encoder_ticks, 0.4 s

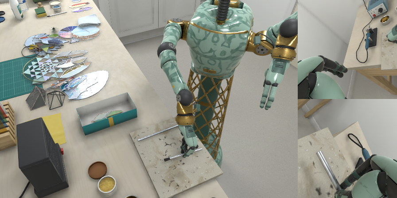R joints 100 -3 56 46 -78 -37 3, 569 5 54, 21 -22 -95, 72 70 -1, 0, tips 14 31 104, 13 47 106, 5 37 53. L joints 171 34 27 102 -55 -54 36, 416 204 266, 0 0 -100, -100 0 0, 81, tips 13 10 103, 18 -89 104, 3 -89 105. Torso joints 711. Camera 1049 79 791, -66 -27 -70, -36 93 -3
3184,2016,2687,2567,1159,1631,2081,0,14,31,104,13,47,106,5,37,53,3996,2432,2350,3209,1419,1428,2460,81,13,10,103,18,-89,104,3,-89,105,711

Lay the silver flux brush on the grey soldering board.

3143,2003,2663,2544,1148,1668,2089,0,14,35,103,14,42,104,5,37,54,3996,2434,2349,3210,1419,1428,2458,81,13,10,103,18,-89,104,3,-89,105,711
